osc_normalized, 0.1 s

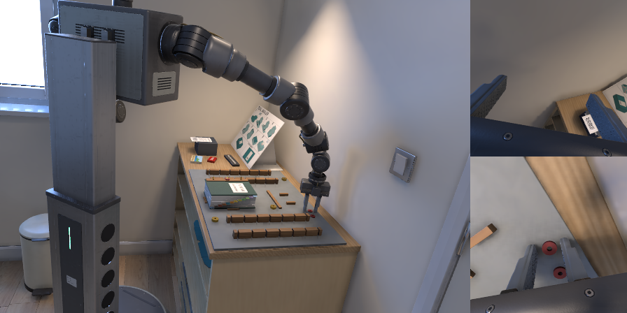R 453 -634 21, 0 0 -100, 34 -94 0, 32. L 584 342 435, 85 20 -49, 24 -97 2, 110. Base. Camera -857 -837 652, 87 37 -33, 43 -89 12

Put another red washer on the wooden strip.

[0.000, 0.000, 0.002, 0.000, 0.000, 0.000, 0.41, 0.000, 0.000, 0.000, 0.000, 0.000, 0.000, -1.00, 0.000, 0.000, 0.000]
